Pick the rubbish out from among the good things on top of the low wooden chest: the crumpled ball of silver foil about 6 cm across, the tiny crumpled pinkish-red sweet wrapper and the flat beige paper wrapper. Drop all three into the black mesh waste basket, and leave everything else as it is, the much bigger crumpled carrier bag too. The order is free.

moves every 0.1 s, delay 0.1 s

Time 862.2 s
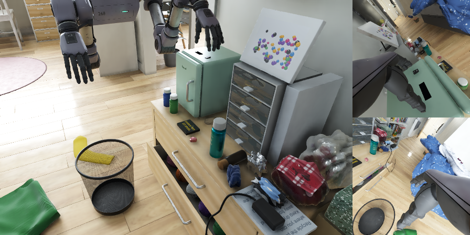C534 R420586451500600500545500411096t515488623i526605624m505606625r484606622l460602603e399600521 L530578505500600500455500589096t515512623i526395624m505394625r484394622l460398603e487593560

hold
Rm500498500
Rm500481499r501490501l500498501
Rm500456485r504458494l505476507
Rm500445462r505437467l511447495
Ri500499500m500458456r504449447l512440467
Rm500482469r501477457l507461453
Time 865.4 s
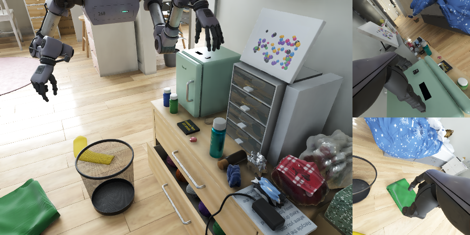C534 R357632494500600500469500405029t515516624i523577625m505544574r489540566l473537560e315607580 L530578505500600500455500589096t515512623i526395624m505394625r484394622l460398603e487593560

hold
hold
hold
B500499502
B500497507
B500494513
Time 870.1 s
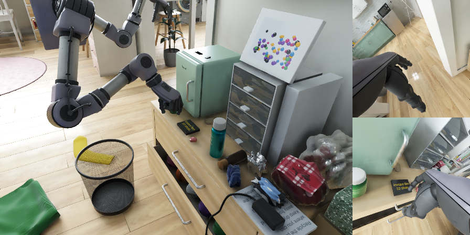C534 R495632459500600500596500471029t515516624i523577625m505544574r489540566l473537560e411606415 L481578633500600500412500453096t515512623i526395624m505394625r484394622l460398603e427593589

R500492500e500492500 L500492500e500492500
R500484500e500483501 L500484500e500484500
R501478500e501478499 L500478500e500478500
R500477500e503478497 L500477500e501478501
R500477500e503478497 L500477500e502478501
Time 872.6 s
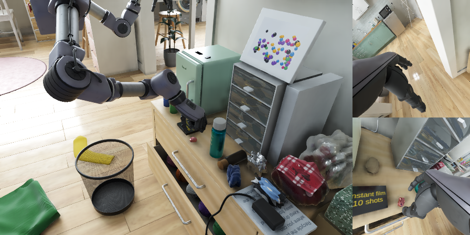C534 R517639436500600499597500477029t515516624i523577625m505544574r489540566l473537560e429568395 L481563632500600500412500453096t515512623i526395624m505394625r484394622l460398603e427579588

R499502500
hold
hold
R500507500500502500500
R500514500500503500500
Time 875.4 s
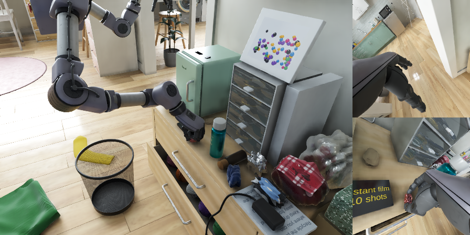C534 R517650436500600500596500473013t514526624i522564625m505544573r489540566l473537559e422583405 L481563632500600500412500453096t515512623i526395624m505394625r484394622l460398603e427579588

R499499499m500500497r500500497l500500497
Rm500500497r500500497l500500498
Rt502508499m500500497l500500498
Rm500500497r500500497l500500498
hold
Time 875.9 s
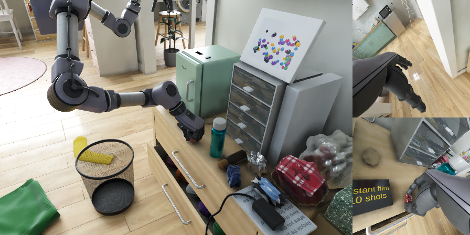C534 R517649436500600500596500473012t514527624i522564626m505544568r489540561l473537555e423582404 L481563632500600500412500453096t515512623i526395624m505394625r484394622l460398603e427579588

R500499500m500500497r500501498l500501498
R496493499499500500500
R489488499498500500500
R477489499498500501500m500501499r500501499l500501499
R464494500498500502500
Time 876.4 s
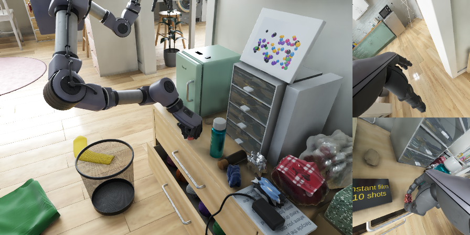C534 R514646436500600498596500473012t514527624i522564626m505544565r488541559l473538553e422579401 L481563633500600500412500453096t515512623i526395624m505394625r484394622l460398603e427579589

R453501502498499502500
R448508505499498503500
R448514508501498504500
R449517509503497505500
R450518509504497505500
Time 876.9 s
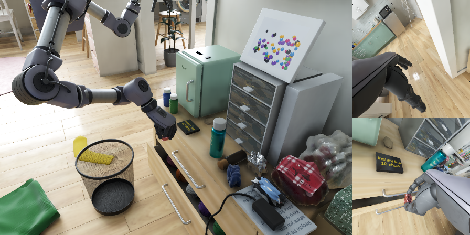C534 R487649438495600497597504475013t514527624i522564626m505545564r488542558l473539552e406573398 L481563633500600500412500453096t515512623i526395624m505394625r484394622l460398603e427579589

R451519509504497505500
R452521511504497505500
R451522512504497506500
R452522512503497506500
R453522512503497505500
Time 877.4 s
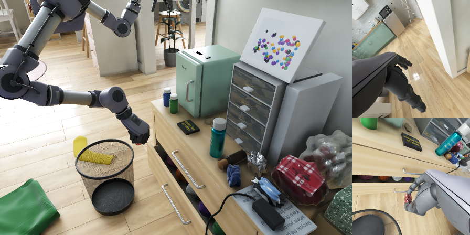C534 R459660445485599503597515482013t514527624i522564626m505545564r488542558l473539552e380575410 L481563633500600500412500453096t515512623i526395624m505394625r484394622l460398603e427579588

R453522512503498504500
R453523512503498504500
R453525512503498505500
R457525511502498504500
R464523509502498503500
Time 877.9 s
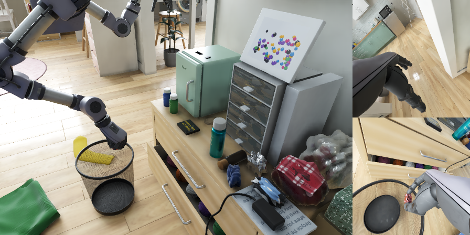C534 R433674452477597507596524487013t514527624i522564626m505545564r488542558l473539552e359574429 L481563633500600500412500453096t515512623i526395624m505394625r484394622l460398603e427579588

R471522507t502506499i500495499
R480520504501499502500t501502500i500498500
R489517503t500499500i500501500
R496510501
Rt500499500
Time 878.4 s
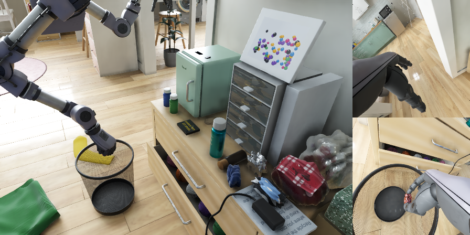C534 R421684455474596508596527489015t514525625i522565626m505545564r488542558l473539552e354575438 L481563633500600500412500453096t515512623i526395624m505394625r484394622l460398603e427579588

Rt500499500i500501500
Rt500497500i500503500
Rt500495500i500506500m500499503r500499502l500499502
Rt500497500m500499505r500499505l500499504
Ri500503500m500499507r500498506l500499505
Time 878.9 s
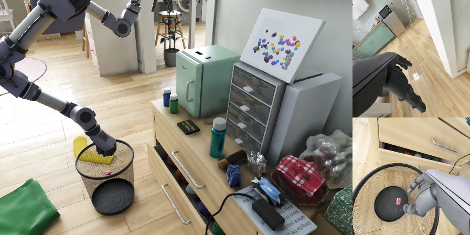C534 R421685455474596508596527489020t514522625i522570626m505544566r488542559l473538553e354575439 L481563633500600500412500453096t515512623i526395624m505394625r484394622l460398603e427579588

Rt501500500m500500506r500499505l500499505
Rm500500504r500499503
Rm500500502r500500502l500500502
Rm500500501
Rm500500501r500500501
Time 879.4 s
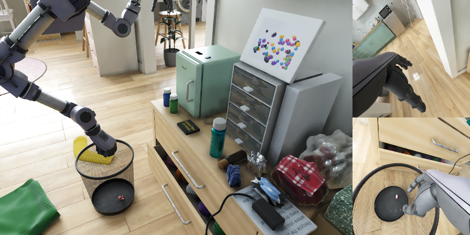C534 R421684455474596508596527489021t515521625i523571626m505543573r489540565l473537559e354575439 L481563633500600500412500453096t515512623i526395624m505394625r484394622l460398603e427579588

hold
hold
hold
R505491496500500501500t500498500i500503500
R512483490498501502500t500494500i501506500
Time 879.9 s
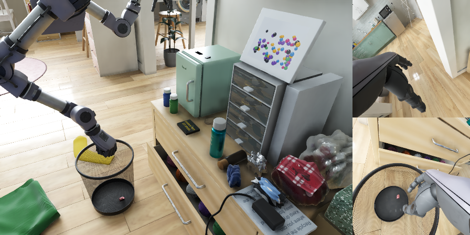C534 R421684455473596508596527489021t515521625i523571626m505543574r489540566l473538559e354575439 L481563633500600500412500453096t515512623i526395624m505394625r484394622l460398603e427579588

R522479481496502504500t500491500i501509500
R531480475495503507500t500489500i501510500
R540481472495502509500t500489500i501511500
R544482472495502510500t500489500i501511500
R545484473494501510500t500489500i501511500
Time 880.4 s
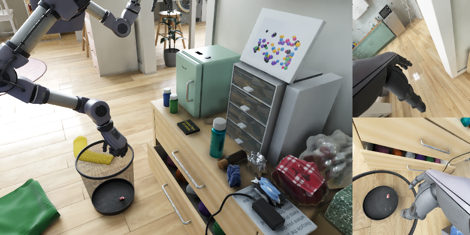C534 R436673442462593503591538484042t515508625i524586626m505543574r489540566l473538559e365575421 L481563633500600500412500453096t515512623i526395624m505394625r484394622l460398603e427579588

R545485474494500510500t500491500
R546485474493499510500
R545485473493499509500
R544485472493500509500
R544484472494500508500
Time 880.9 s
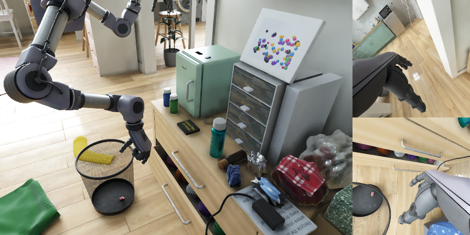C534 R460665427446584492583551478057t515497625i525595626m505543574r489540566l473538559e401572398 L481563632500600500412500453096t515512623i526395624m505394625r484394622l460398603e427579588

R543483472494501507500
R542482473495501506500
R541480474496501505500
R542479474497502504500
R541478475498502502500
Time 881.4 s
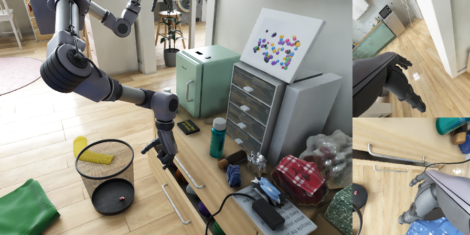C534 R483654412436576486576559471057t515497625i525595626m505543574r489540566l473538559e433559390 L481563633500600500412500453096t515512623i526395624m505394625r484394622l460398603e427579588

R542475476499502501500
R542474477501502500500
R542473479502501499500
R542472480503501498500
R541473483505500496500
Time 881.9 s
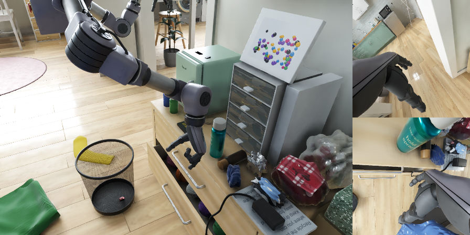C534 R506640399435575490574560470057t515497625i525595626m505543574r489540566l473538559e450546391 L481563632500600500412500453096t515512623i526395624m505394625r484394622l460398603e427579588

R543473484507499493500
R543474485508498490500
R542478488509497488500
R541482490510496486500
R536489494509496484500
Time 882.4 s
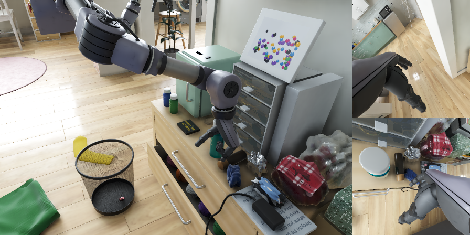C534 R530626391449586500584550481057t515497625i525595626m505543574r489540566l473538559e457542393 L481563632500600500412500453096t515512623i526395624m505394625r484394622l460398603e427579588

R533494496508497484500
R532497497507497483500
R531500500506498482500
R530502502505498482500
R529504504505498482500
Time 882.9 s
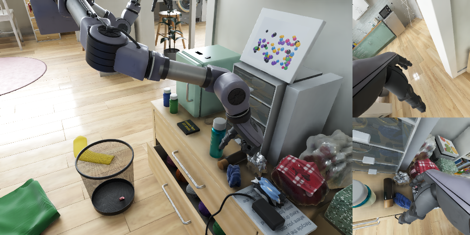C534 R549624390477597511597523491057t515497625i525595626m505543574r489540566l473538559e458548396 L481563632500600500412500453096t515512623i526395624m505394625r484394622l460398603e427579588

R526506505504499483500
R524508506504500484500
R521510507503501486500
R517510507502501489500
R512511506501501492500
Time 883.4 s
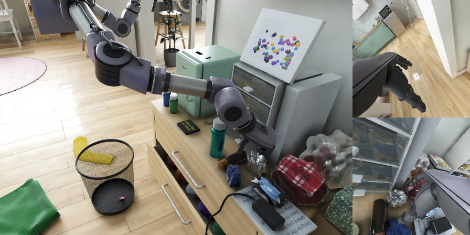C534 R564628393506598517600495493057t515497625i525595626m505543574r489540566l473538559e459559401 L481563632500600500412500453096t515512623i526395624m505394625r484394622l460398603e427579588

R508511505501501494500
R504507503
hold
hold
hold
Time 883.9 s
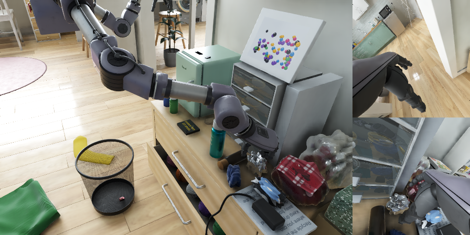C534 R567631395513597519599488492057t515497625i525595626m505543574r489540566l473538559e460565406 L481563633500600500412500453096t515512623i526395624m505394625r484394622l460398603e427579588

R500507502500498500500
R501515504500497500500
R502519505499497500500
R502521505499497500500
R502519505500498500500t500503500i500497500
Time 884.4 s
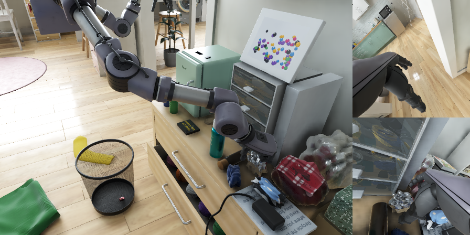C534 R568638396512598518599488496057t515497625i525595626m505543574r489540566l473538559e463569410 L481563633500600500412500453096t515512623i526395624m505394625r484394622l460398603e427579588

R502516504500499500500
R502513502i500497500
R501509501t500503500i500498500
R500505501t500501500
Rt500505500i500494500m500500498r500500498l500500499
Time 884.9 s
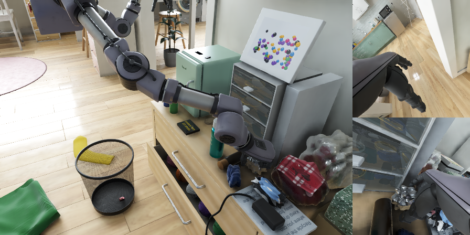C534 R568645398512598519599488498051t515501625i525591626m505543574r489540566l473538559e469571418 L482563633500600500412500453096t515512623i526395624m505394625r484394622l460398603e427579588

R500500500t500507500i499492500m500500497r500500497l500500497
Rt500505500i500495500m500500497r500500497
Rt500507500i500494500m500500497r500500497
Rt500498500i500500499m500500503r500500503l500500503
Rt500500499i500497500
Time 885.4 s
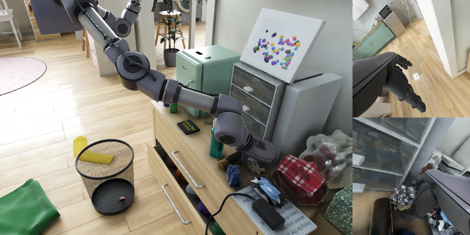C534 R568645398512598519599488498039t515509625i524582626m505543570r489540562l473538556e469572418 L481563633500600500412500453096t515512623i526395624m505394625r484394622l460398603e427579588

Rt500501500i500495500
hold
Rt500504500i500495500
Ri500495500
Ri500498500
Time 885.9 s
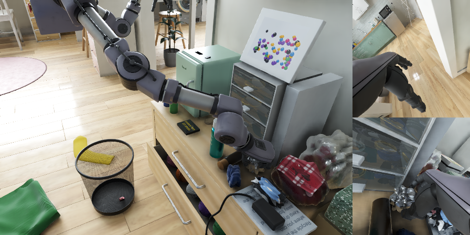C534 R568645398512598519599488498035t515510625i523577626m505543574r489540566l473538560e469572418 L481563633500600500412500453096t515512623i526395624m505394625r484394622l460398603e427579588

Rt500501500i500497500
Rt500506500i499493499m500500498r500500498l500500498
Rt500507499i499491498m500500497r500500497
Rt500510499i499490498m500500497l500500497
Rm500500497r500500497
Rm500500497r500500497l500500498
Rt502509500m500500497l500500498
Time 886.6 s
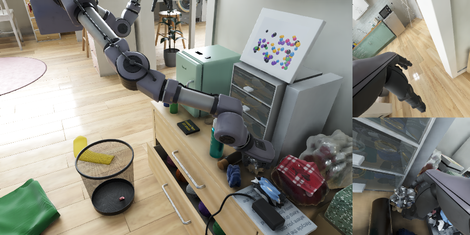C534 R568645398512598519599488498032t514511624i523574625m505543571r489540563l473538557e469572418 L481563633500600500412500453096t515512623i526395624m505394625r484394622l460398603e427579588

Rm500500497r500500497l500500498
R500499500
R500493499m500500497r500501497l500501498
R498486497500500501500
R493478495500499503500m500500497r500501498l500501498
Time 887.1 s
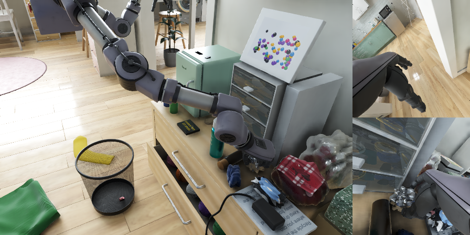C534 R568643398512598519599489498031t515513625i523573625m505544566r488541558l473538554e468571417 L481563633500600500412500453096t515512623i526395624m505394625r484394622l460398603e427579588

R488471495500498506500t500509499i499491499m500501498r500501498l500501498
R481467494499498511500
R475470494497498515500
R471476495495498518500
R469484494494499518500
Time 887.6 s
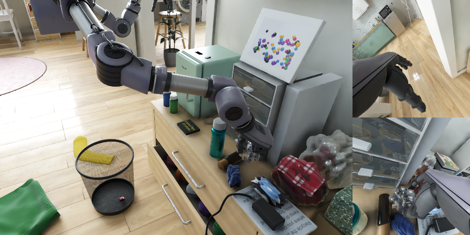C534 R558628395492599515600508501029t514514624i523572626m505544563r488542556l472539551e460560402 L481563632500600500412500453096t515512623i526395624m505394625r484394622l460398603e427579589

R469492494494500517500
R467498495492500518500
R465505497491500517500
R463510499491499516500
R459517501491499516500
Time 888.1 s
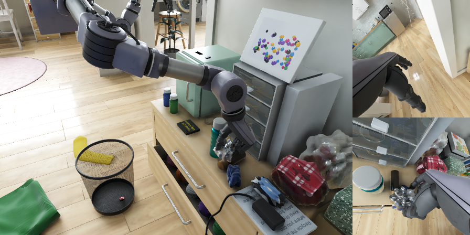C534 R539626392462592501592538497029t514514624i523572626m505544563r488542556l472539551e457545394 L481563633500600500412500453096t515512623i526395624m505394625r484394622l460398603e427579589

R456522503490500515500t502509499m500501499r500501500l500501499
R454526507490499513500
R454528510492498511500
R455528513494498508500
R455528515495498506500
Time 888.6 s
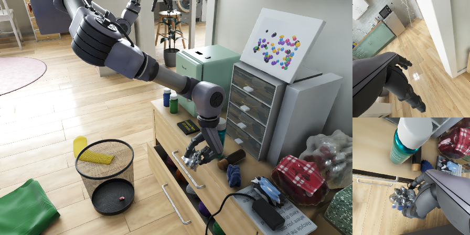C534 R514639395441579485581558491029t515515624i523572626m505545562r488543556l472540551e454542392 L481563633500600500412500453096t515512623i526395624m505394625r484394622l460398603e427579588

R456526517496497505500
R456525519498497503500
R456524521500496502500
R457522522501496501500
R457521525503497499500
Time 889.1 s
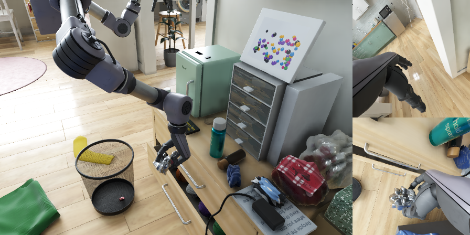C534 R489653405437574478577563493029t515515624i523572626m505545562r488543556l472540551e443549389 L481563632500600500412500453096t515512623i526395624m505394625r484394622l460398603e427579588

R456520528505497498500
R456518529506497497500
R458517529507497495500
R459516530508497494500
R458515531508498493500
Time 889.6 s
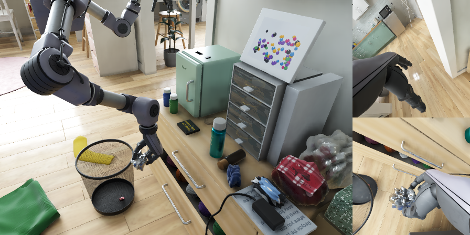C534 R466663421444581482581558504029t515515624i523572626m505545562r488543556l472540551e421560390 L481563632500600500412500453096t515512623i526395624m505394625r484394622l460398603e427579589

R457515532508498493500
R457515531508498492500
R457514530507498492500
R456513530506498492500
R456513530504498492500
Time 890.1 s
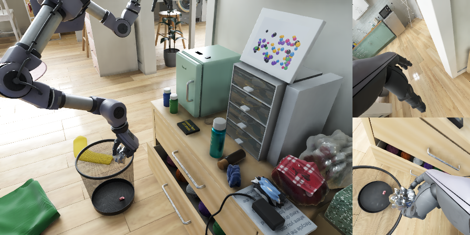C534 R443671439457590491589544515029t515515624i523572626m505545562r488543556l472540551e385572404 L481563632500600500412500453096t515512623i526395624m505394625r484394622l460398603e427579589

R458513529503498492500
R463512526502498494500
R470512521501498495500t501506500i499494499
R480512514501499496500t500502500i500498500
R487511509t500499500i500501500
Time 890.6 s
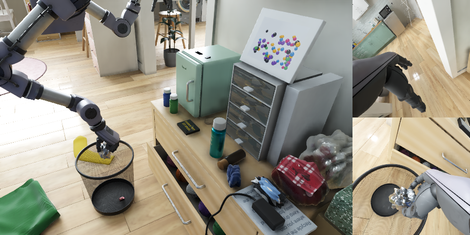C534 R423678453469595493593532520029t515514624i523572626m505545562r488543556l472540551e357574431 L481563633500600500412500453096t515512623i526395624m505394625r484394622l460398603e427579588

R494507504
R498502501500500500500t500499500i500501500
R500500499
Rt500497500i500503500
Rt501494500i501509500m500499503r500499503l500499502
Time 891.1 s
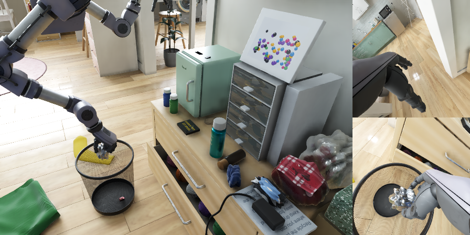C534 R421681454470595493593531520033t515512624i523574626m505545562r488543556l472540551e354574436 L481563633500600500412500453096t515512623i526395624m505394625r484394622l460398603e427579588

Rt500493500i501510500m500499506r500498506l500499504
Rt500496500r500497507l500499505
Rt500500499i500502500m500500506r500499506l500499505
Rt500503500m500500505r500500504l500499504
Rm500499505l500499504
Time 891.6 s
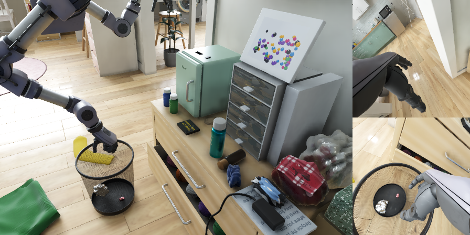C534 R421681454470595493593531520042t515507624i524584626m505544570r489540564l473539556e354574436 L481563633500600500412500453096t515512623i526395624m505394625r484394622l460398603e427579588

Rr500500502
hold
Rm500500501
hold
R501498500
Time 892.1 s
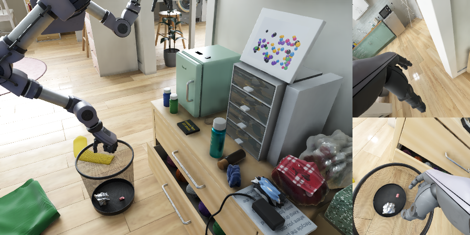C534 R421681454470595493593531520040t515509625i524584626m505543574r489540566l473538560e354574436 L481563633500600500412500453096t515512623i526395624m505394625r484394622l460398603e427579588

R505491501t500503500i500496500
R512482502501499499500
R523475502502498499500t500503500i500496500
R532472501502497499500t500503500i500495500
R539470499502496499500t500503500i500495500
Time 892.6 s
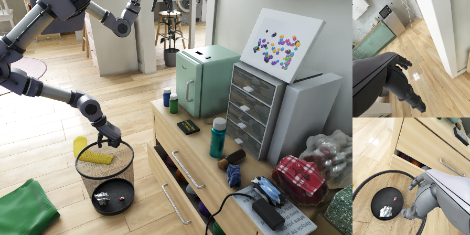C534 R428672455471596494593530522035t515512625i523580626m505543574r489540566l473538560e355573433 L481563633500600500412500453096t515512623i526395624m505394625r484394622l460398603e427579588

R542470498502496499500t500503500i500494500
R543472497502496499500t500503500i499494500
R545473497502496498500t500504500i499494500
R546475497502496498500t500504500i499493500
R546477498501496499500t500505500i499493500
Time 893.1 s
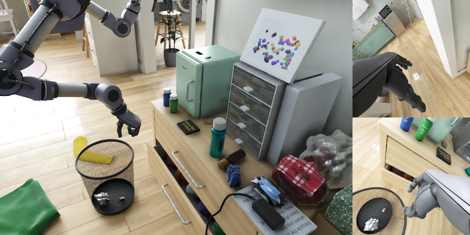C534 R452656454474596496592526531025t515517625i523570626m505543574r489540566l473538560e376573410 L481563632500600500412500453096t515512623i526395624m505394625r484394622l460398603e427579588

R547479499501496498500t500505500i499493500
R547480500501497497500t500505500i499493500
R547482501501497497500t500505500i499493500
R549484503502497496500t500505500i499493499
R549485505503497495500t500505500
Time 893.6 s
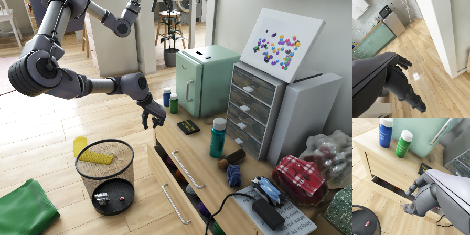C534 R478645454478598496590522537013t515524625i522559626m505543574r489540566l473538560e413562390 L481563632500600500412500453096t515512623i526395624m505394625r484394622l460398603e427579588

R548485505504497495500t500506500
R548486505505496494500t500506500i500499500
R549487505506495492500t500506500
R548490505508495490500t500506500
R546493505509494489500t500506500
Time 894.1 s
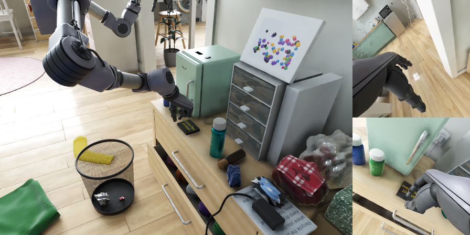C534 R506638456490599504589507546002t515532625i521556626m505543574r489540566l473538560e436554389 L482563632500600500412500453096t515512623i526395624m505394625r484394622l460398603e427579588

R541497506509494489500t500503499i500498499
R534501508508495489500t500506498i499493498m500500498r500500498l500500498
R529504510508495490500t500501500i500499500m500501500r500499500l500499500
R526506513508496491500t500505499i500497499m500500499r500500499l500500499
R525507516508496491500t501507498i500496498m500500497r500500497l500500497
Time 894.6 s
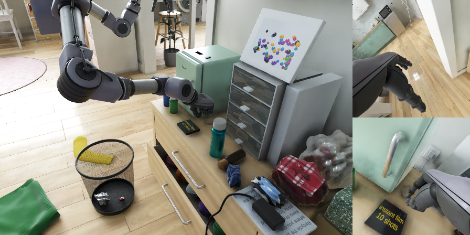C534 R527637461507598521583483554000t515538624i521552625m505544573r489540565l473537559e436569397 L481563633500600500412500453096t515512623i526395624m505394625r484394622l460398603e427579588

R524507519508496492500t500499501i500503501m500500501r500500501l500500501
R522506520507496494500m500500502
R522505520507497495500
R521503518507497496500t500499500
R517503514506498497500
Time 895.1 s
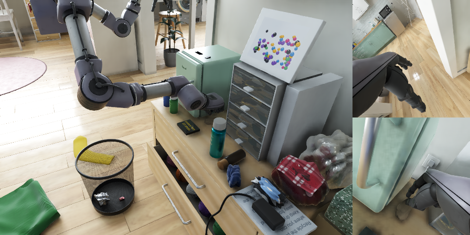C534 R540640472517592536576465555000t515538625i521555626m505544574r489540566l473537560e440585411 L481563633500600500412500453096t515512623i526395624m505394625r484394622l460398603e427579588

R513505509504499498500
R508506506502499500500
R504504504
hold
hold
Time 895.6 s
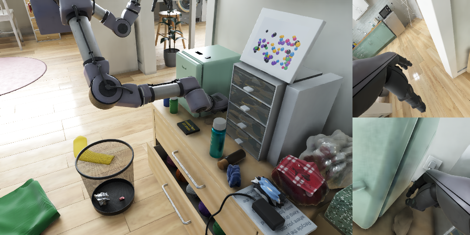C534 R545642477518589541574460555000t515538624i521555626m505544574r489540566l473537560e445589419 L481563633500600500412500453096t515512623i526395624m505394625r484394622l460398603e427579588

hold
hold
R503505503501501498500
R505510505501501496500
R504512507500500496500
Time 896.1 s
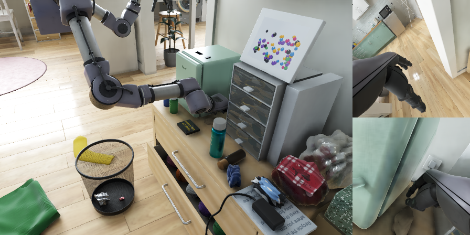C534 R546644477520589542573459554000t515538624i521555626m505544574r489540566l473537560e445590420 L481563632500600500412500453096t515512623i526395624m505394625r484394622l460398603e427579588

R504512506
R503510504500501499500
R501506503
R498504498
R495501493
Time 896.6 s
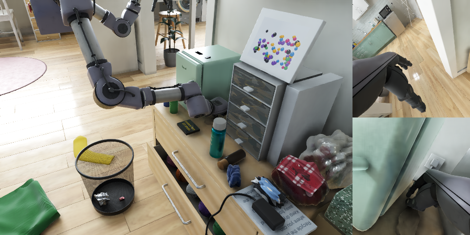C534 R548649480523588541572456553000t515538624i521555626m505544574r489540566l473537560e445594426 L481563633500600500412500453096t515512623i526395624m505394625r484394622l460398603e427579588

R493501488
R491501485
R491500485
R492500487t499497501
R493500489
